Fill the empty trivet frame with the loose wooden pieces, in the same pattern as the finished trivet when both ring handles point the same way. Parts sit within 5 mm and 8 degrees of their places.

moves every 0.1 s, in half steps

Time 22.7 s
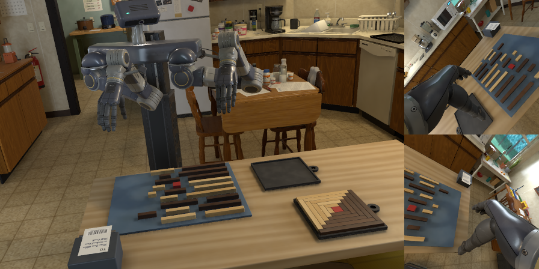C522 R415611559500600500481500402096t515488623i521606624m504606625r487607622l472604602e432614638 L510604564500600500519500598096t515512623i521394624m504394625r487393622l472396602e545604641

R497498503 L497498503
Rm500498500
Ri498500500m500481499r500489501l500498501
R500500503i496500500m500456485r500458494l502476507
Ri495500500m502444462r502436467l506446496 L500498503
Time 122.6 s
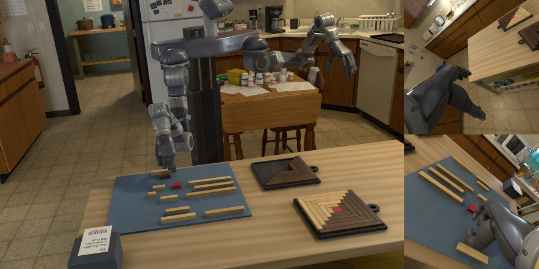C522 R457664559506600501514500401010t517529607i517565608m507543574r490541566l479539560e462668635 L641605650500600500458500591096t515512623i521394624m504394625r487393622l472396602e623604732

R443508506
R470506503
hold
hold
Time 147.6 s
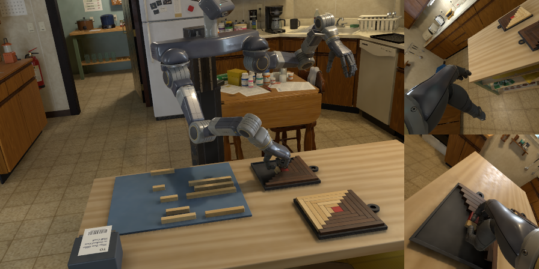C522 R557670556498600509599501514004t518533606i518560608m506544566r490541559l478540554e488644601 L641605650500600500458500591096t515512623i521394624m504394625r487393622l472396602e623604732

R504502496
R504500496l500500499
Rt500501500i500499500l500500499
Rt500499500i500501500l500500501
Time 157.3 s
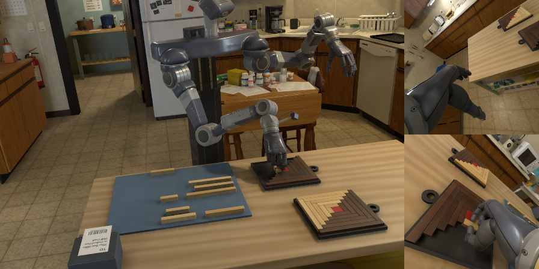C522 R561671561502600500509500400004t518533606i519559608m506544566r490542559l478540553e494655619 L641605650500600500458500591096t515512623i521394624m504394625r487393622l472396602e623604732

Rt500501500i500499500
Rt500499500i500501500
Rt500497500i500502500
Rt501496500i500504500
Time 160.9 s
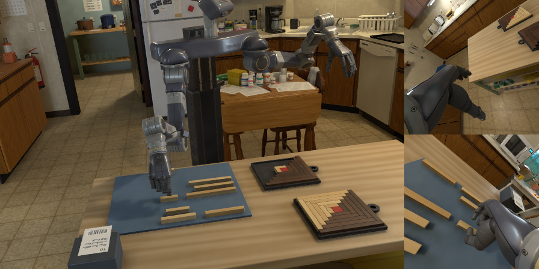C522 R457665520505600501514500401011t517529607i517565608m506544574r490540566l479539559e458656609 L640604650500600500458500591096t515512623i521394624m504394625r487393622l472396602e623604732

R490500498500500500500
hold
hold
R501514504
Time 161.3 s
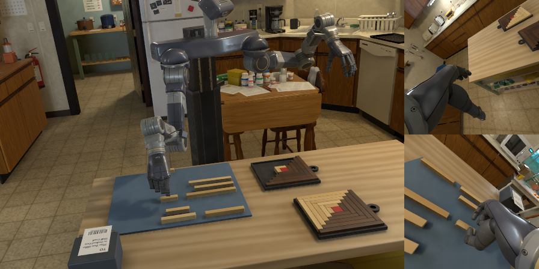C522 R457666519505600501514500401011t517529607i517565608m506544574r490540566l479539559e458656608 L641604650500600500458500591096t515512623i521394624m504394625r487393622l472396602e623604732

R504526507
R503526506
R500518503
R499512501
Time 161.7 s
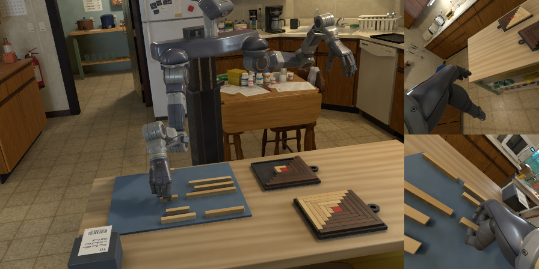C522 R458671520504600501514500401011t517529607i517565608m506544574r490540566l479539559e459658611 L641604650500600500458500591096t515512623i521394624m504394625r487393622l472396602e623604732

R499506501
hold
hold
Rt500504500i500495500
Rt500505500
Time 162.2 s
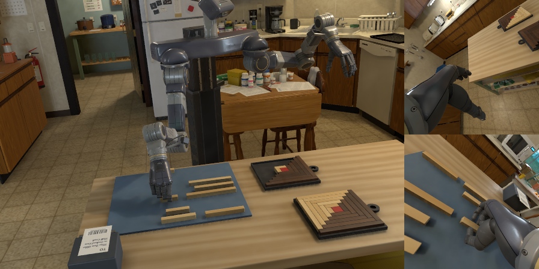C522 R458671520504600501514500401010t517529607i518564608m506544574r490540566l479539559e459658611 L641604650500600500458500591096t515512623i521394624m504394625r487393622l472396602e623604732

Ri501495500
Ri501494500
Rt500498499i500499499
Rt500500498i500498498m500500499r500500499l500500499
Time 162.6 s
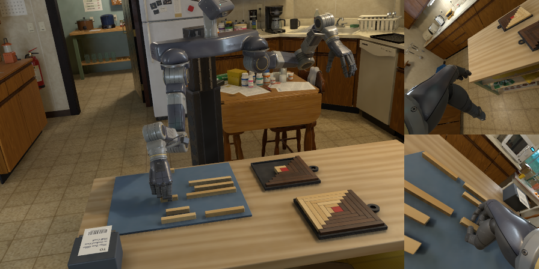C522 R458671520504600501514500401004t517532607i518559609m507544574r490540566l479539559e459658611 L641604650500600500458500591096t515512623i521394624m504394625r487393622l472396602e623604732

Ri500498498m500500497r500500497l500500497
Rt501503499i501497499
Rm500500497r500500497
Rm500500497r500500497l501501498
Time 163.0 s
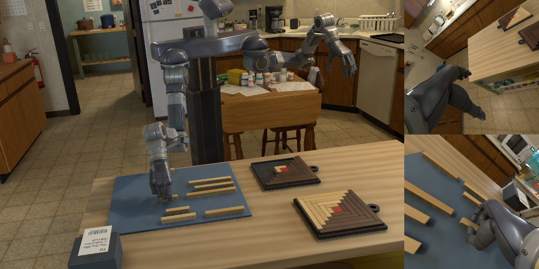C522 R458671520504600501514500401004t518532606i519559608m507544571r491540563l479539557e459658611 L641604650500600500458500591096t515512623i521394624m504394625r487393622l472396602e623604732

Rt500502499m500500497l501501498
Ri500496498m500500497r499500497l500501498
R499494501
R499484501
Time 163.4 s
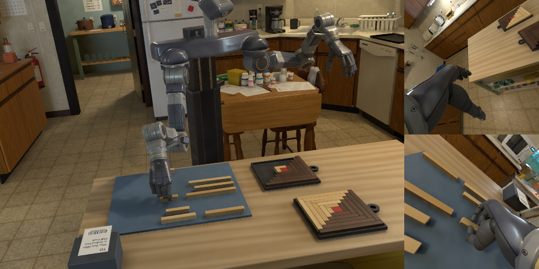C522 R458671520505600501514500401004t518532607i518559608m507544568r490540560l479540554e459658611 L641605650500600500458500591096t515512623i521394624m504394625r487393622l472396602e623604732

R497472500m500500498r500501499l500500499
R501466501500498500500
R521470511500488500500
R547478519500476500500
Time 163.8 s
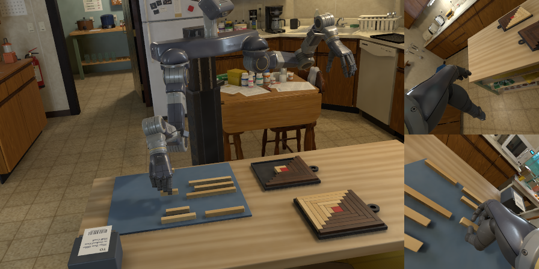C522 R460665521504600501518500402004t518532607i518559608m507544566r490541559l478540553e459656609 L640604650500600500458500591096t515512623i521394624m504394625r487393622l472396602e623604732

R575486528500464500500
R595488537500454500500
R603488541501448499500
R605490539501448499500
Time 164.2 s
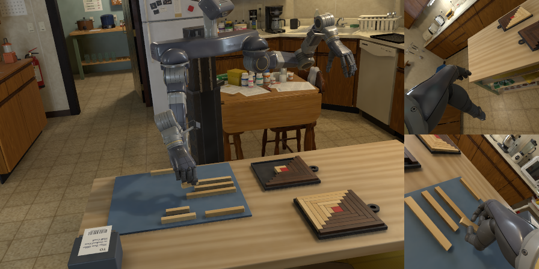C522 R479662528504600502549500413004t518532607i518559608m507544566r490541559l478540553e462657609 L641605650500600500458500591096t515512623i521394624m504394625r487393622l472396602e623604732

R605492539501448499500
R603494541501448499500
R605496542501448499500
R605498542501448499500
